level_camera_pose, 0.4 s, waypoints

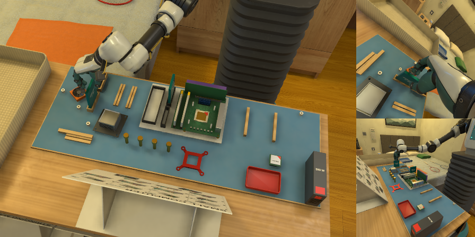R -251 999 793, 0 100 0, -98 0 20, 27, tips 15 26 124, 24 67 125, 7 68 126, -10 40 66, -22 39 60. Base. Camera 1113, 4 83 55, 100 -5 0
R437750448500600500402500520027t500500500i500500500m500500500r500500500l500500500 B500500500

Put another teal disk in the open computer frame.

R437752448499600499402500520027
